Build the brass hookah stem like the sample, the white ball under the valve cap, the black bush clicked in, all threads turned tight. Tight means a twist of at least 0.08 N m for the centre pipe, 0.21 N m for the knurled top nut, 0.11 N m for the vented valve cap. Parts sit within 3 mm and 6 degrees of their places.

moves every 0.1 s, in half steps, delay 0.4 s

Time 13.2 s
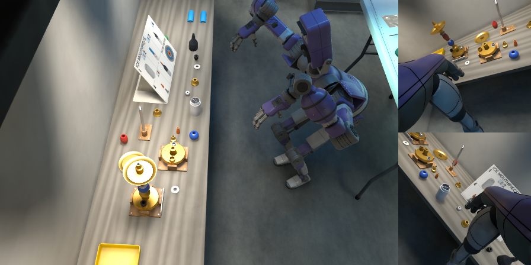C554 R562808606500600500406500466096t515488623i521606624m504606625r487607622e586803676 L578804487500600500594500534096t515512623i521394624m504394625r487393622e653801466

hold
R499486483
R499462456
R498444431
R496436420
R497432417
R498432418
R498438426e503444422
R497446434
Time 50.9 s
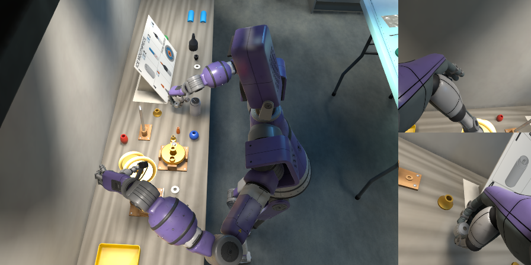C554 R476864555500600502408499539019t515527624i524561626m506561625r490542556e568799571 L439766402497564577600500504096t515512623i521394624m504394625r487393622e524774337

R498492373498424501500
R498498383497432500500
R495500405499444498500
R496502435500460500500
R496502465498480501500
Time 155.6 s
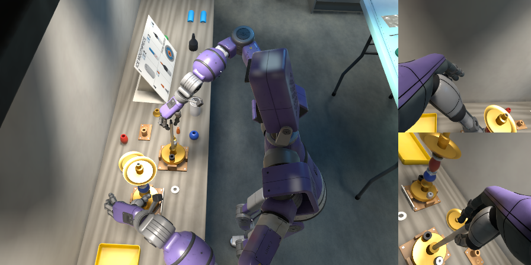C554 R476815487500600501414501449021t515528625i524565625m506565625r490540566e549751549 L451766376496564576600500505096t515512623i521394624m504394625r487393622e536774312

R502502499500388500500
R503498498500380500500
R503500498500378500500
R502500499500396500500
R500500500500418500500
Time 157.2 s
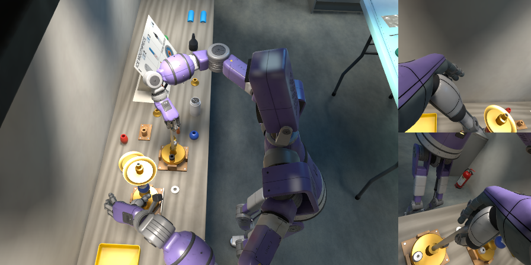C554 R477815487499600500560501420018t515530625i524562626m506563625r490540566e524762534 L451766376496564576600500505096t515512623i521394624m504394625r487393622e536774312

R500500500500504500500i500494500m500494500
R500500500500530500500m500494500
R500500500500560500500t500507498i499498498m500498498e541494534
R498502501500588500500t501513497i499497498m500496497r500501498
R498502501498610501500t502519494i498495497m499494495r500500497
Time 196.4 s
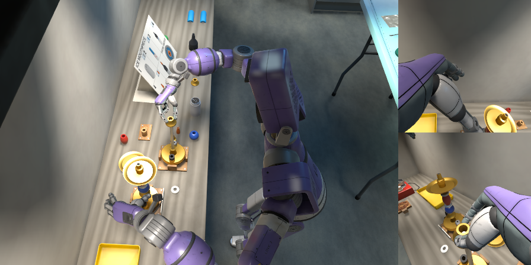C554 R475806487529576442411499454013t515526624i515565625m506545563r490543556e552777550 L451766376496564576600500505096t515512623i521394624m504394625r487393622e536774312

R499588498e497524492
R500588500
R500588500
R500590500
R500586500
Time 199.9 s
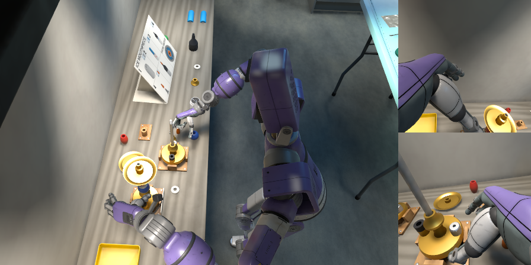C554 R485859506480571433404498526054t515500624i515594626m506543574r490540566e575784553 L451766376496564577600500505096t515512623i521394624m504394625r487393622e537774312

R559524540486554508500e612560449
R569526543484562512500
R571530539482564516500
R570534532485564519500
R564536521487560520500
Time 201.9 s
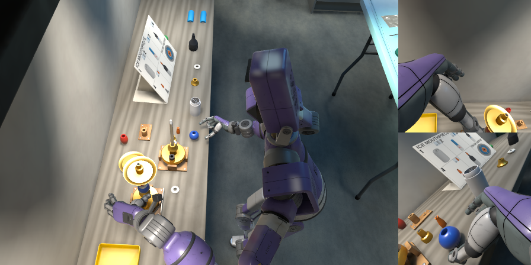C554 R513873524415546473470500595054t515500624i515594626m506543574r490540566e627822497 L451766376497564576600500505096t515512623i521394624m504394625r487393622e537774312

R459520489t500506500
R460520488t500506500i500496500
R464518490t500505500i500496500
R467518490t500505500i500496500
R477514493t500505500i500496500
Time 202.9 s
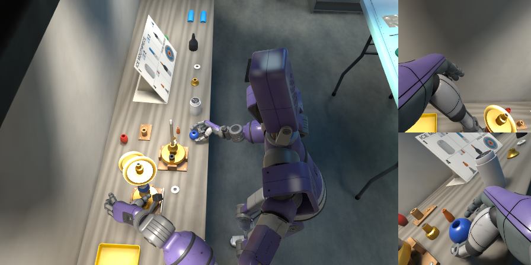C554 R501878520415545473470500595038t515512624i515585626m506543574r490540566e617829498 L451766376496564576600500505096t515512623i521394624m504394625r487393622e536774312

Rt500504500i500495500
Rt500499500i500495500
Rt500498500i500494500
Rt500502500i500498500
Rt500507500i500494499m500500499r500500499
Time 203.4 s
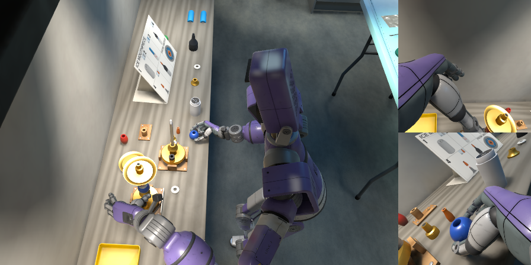C554 R501879520415545473470500595031t515515624i515579626m506543574r490540566e616829498 L451766376496564576600500505096t515512623i521394624m504394625r487393622e536774312

Rt501513499i501491498m500500497r500500497
Rt500513498i501489498
Rt500513498i501488498m500500497r500500497
Rm500500497r500500497
R502500499m500500497
Rm500500497r500500497
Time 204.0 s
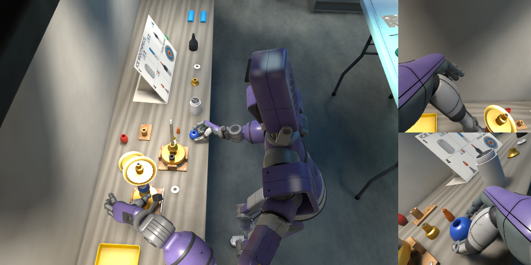C554 R501879520415545473470500595028t515516625i515575625m506543573r490540565e616829498 L451766376496564576600500505096t515512623i521394624m504394625r487393622e536774312

hold
Rm500500497r500501497
hold
R500494500
R498474501m500501498r500501498
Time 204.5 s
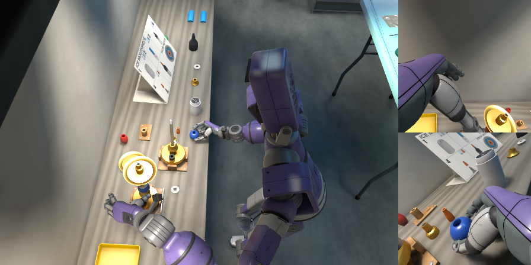C554 R501879520415545473470500595027t515517624i515575625m506543568r490540561e616829498 L451766376496564576600500505096t515512623i521394624m504394625r487393622e536774312

R496448501501494502500
R484430495500478503500
R471418492498460504500t502512498m500501498r500501499
R455400487498442504500
R445382484498430504500
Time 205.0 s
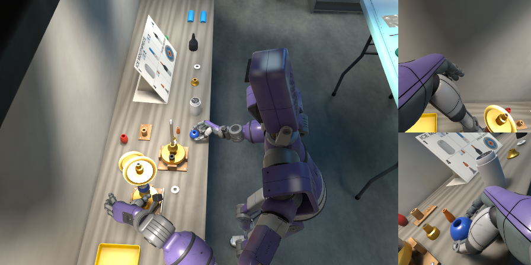C554 R501877520415545473470500595027t514517624i515575625m507544565r490541557e617828500 L451766376497564576600500505096t515512623i521394624m504394625r487393622e536774312

R441374480497424502500
R442374477497426502500
R442376477498430501500
R443378478500432500500e407444549
R454398483500442500500e418462531
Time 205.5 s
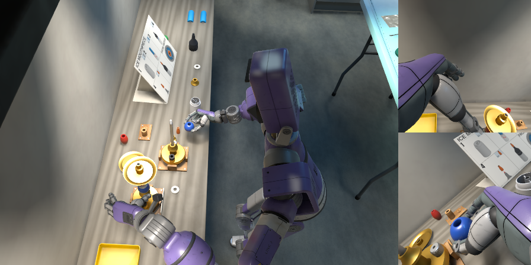C554 R493854516430543443437499578028t515517624i515575625m507545562r490543556e611808532 L451766376496564576600500505096t515512623i521394624m504394625r487393622e536774312

R465420487502456499500
R473436485502464499500
R473434485503464500500
R475440484501464502500e436508499
R476444478501464502500e436532489
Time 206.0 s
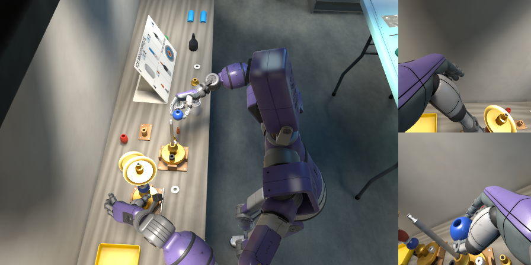C554 R481823509475541412404500527028t515517624i515575625m507545562r490543556e589788550 L451766376496564576600500505096t515512623i521394624m504394625r487393622e537773312

R476446476503466500500e427544481
R476446473504466502500e422540474
R478454469504466502500e417534471
R484466469504470502500
R492482483
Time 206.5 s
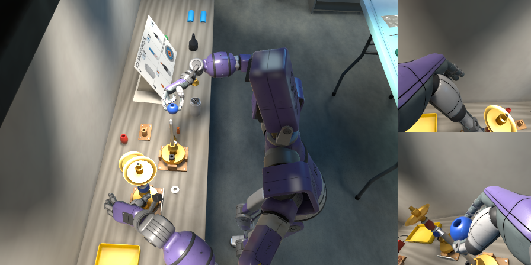C554 R476808505504543410400500495028t515517624i515575625m507545562r490543556e572787552 L451766376497564576600500505096t515512623i521394624m504394625r487393622e537774313

hold
R501498502
R500498500
R501498492500500500500
R508502468502498499500
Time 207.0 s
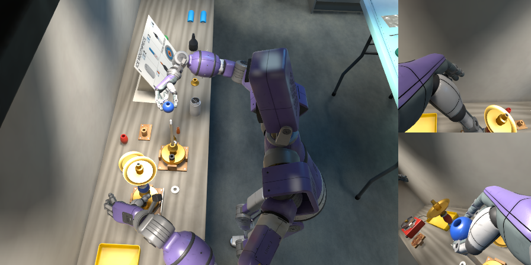C554 R472799499526546415405500470028t515517624i515575625m507545562r490543556e555793546 L451766376497564576600500505096t515512623i521394624m504394625r487393622e537773312

R512504450504498499500
R514508446506500498500
R511514459
R507524477
R502530493
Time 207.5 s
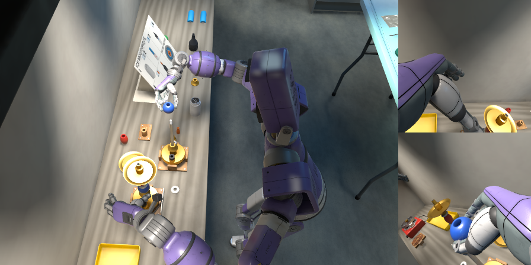C554 R473799496527546415405500470028t515517624i515575625m507545562r490543556e555794546 L451766376497564576600500505096t515512623i521394624m504394625r487393622e537773312

R500530500
R498534501
R500544500
R500558500
R500574500
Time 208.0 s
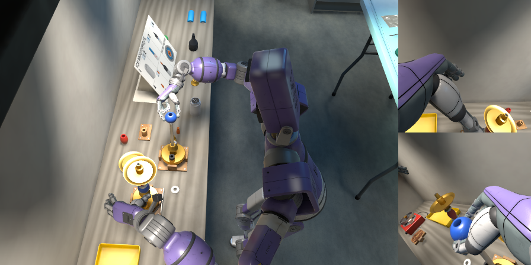C554 R475803488527548417405502470028t515517624i515575625m507545562r490543556e557795546 L451766376497564576600500505096t515512623i521394624m504394625r487393622e537773312

R500586500
R500592500
R500590500
R500590500e496530478
R500590500
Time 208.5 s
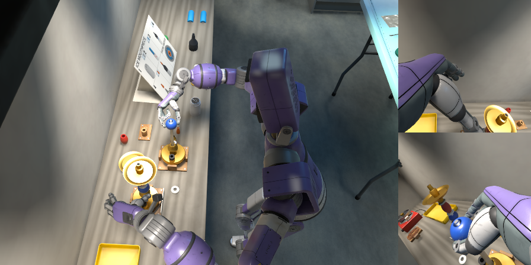C554 R475816488527548417405502470028t515517624i515575625m507545562r490543556e558801543 L451766376496564576600500505096t515512623i521394624m504394625r487393622e537773312

R500580500
R502562499
R500532500
R500510500503500500500
hold
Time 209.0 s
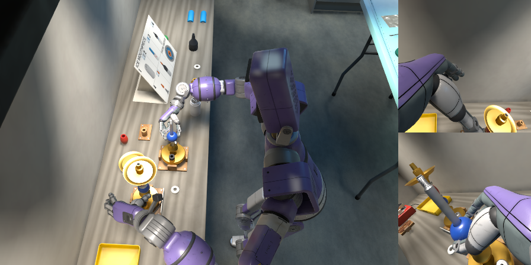C554 R475839488527548416405501470028t515517624i515575625m507545562r490543556e558810537 L451766376496564576600500505096t515512623i521394624m504394625r487393622e537773312

Rt500512498
Rt500507499i501492499
Rt500501500i500499500
Rt500499500i500501500
Rt500499500i500502500
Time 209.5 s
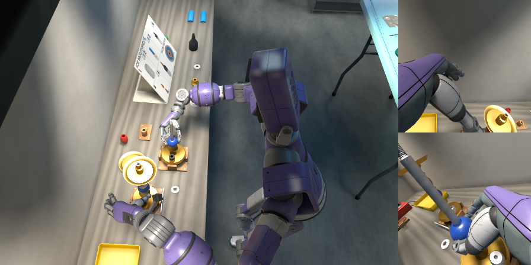C554 R475848488527549417405502470028t515517624i515575625m507545562r490543556e557813534 L451766376496564576600500505096t515512623i521394624m504394625r487393622e537773313

R497496510t500498500i500502500
R488484534t500498500i500502500
R490480556500506500500t500493500i500507500m500499503r500499503
R507488565501522502500t500489500i500512500m500498507r500498506
R534504557504538502500t500491500m500499508r500498508e589474543
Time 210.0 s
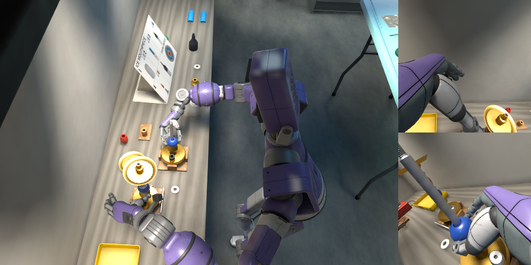C554 R475848488527549417405502470031t515515624i515577625m507545562r490543556e557813534 L451766376497564576600500505096t515512623i521394624m504394625r487393622e537773313

R556516540506548501500m500499507e621460548
R567522519506550501500m500500505r500499504
R573528497507550500500r500500503
R578530473507550500500m500500502
R577530456507548500500r500500501
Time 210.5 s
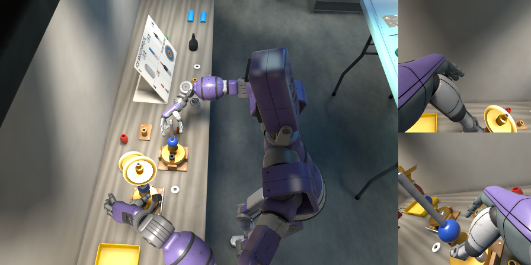C554 R476846500515550415401501484045t515506624i515588626m507543568r490541561e565809540 L451766376497564577600500505096t515512623i521394624m504394625r487393622e537773313

R566528434506544498500e521438524
R555528414506542498500e479458521
R537532404509542495500e469518499
R519532394514540495500e484588462
R501538386515536491500e488636426
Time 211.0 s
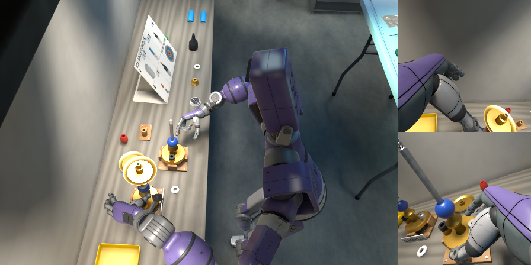C554 R493852498478556420404501528048t515504624i515590625m506543574r490540566e593796547 L451766376497564577600500505096t515512623i521394624m504394625r487393622e537773313

R485540383516532488500e484656391
R470546392518530484500e476650364
R458554403518532481500e467632346
R456548430517528482500e462590365
R465544451513522485500
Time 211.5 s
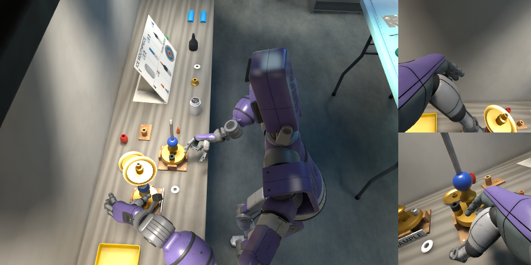C554 R500860473454563438420500560048t515504624i515590625m506543574r490540566e589807541 L451766376496564576600500505096t515512623i521394624m504394625r487393622e537773313

R476528476508514491500
hold
hold
hold
R497502500t500501500
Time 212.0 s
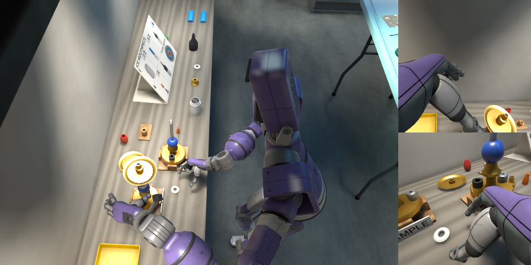C554 R491873453451577460437500578048t515504624i515590625m506543574r490540566e581835509 L451766376496564576600500505096t515512623i521394624m504394625r487393622e537773313

R484512489502500499500t500506500i500494500
R470522480t500511500i500489500
R466524476t500504500i500496500
R470522478
R474520480t500503500i500497500
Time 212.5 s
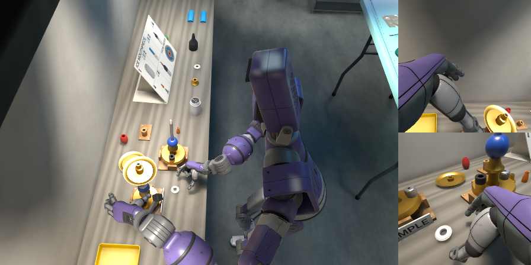C554 R490875452451579462439500579048t515504624i515590625m506543574r490540566e580837505 L451766376496564576600500505096t515512623i521394624m504394625r487393622e537773313

R477518483t500503500i501494500
R486510488t500501500i500499500
R494504495t500501500i500499500
Rt500505500i500495500r500500499
Rt500510499i501490499m500500497r500500497
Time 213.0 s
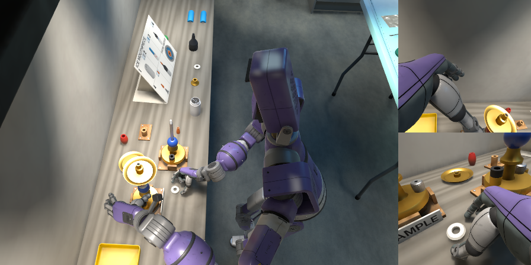C554 R482880446451579463439500579038t515511624i515583626m506543574r490540566e573839498 L451766376496564576600500505096t515512623i521394624m504394625r487393622e537773313

Rt500511499i501488499
Rt500509499i501490499m500500497r500500497
Rt499507499i500494499m500500497r500500497
Rt499504500i500497500m500500497
Rt499505500i500496500m500500497r500500497
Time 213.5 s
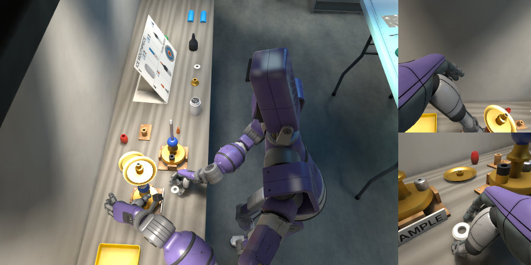C554 R480881445451579463439500579028t516516624i515576626m506543573r490540565e572839496 L451766376496564576600500505096t515512623i521394624m504394625r487393622e537773313

Rm500500497r500501498
Rt499505499i500495499m500501498
hold
hold
hold
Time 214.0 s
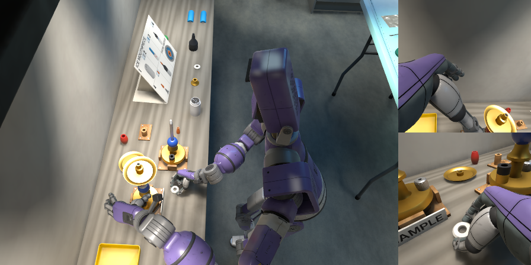C554 R480881445451579462439500579020t516521624i516570625m507543568r490540560e572839496 L451766376496564576600500505096t515512623i521394624m504394625r487393622e537773313

R504480502500498500500
R512458506498496501500
R536448518490486510500i500496499r500501500
R564456531483474518500t500504500i500497500m500500501
R587452547477460523500r500500501
R592440558473450524500
R573422565476442518500t501506499i501494499m500500501
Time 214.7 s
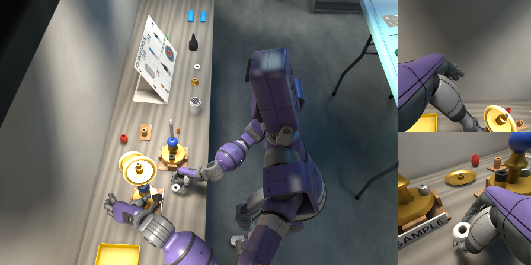C554 R482876445451578461437500578021t515521624i515570625m507544566r490541559e572839498 L451766376497564577600500505096t515512623i521394624m504394625r487393622e537773313

R549408571481438512500i501493499
R522394571489440506500t501507499m500500499e457308634
R505394569496446501500m500500499r500500499e444306601
R497420552499464498500e459356555
R499454531502480499500e481414525
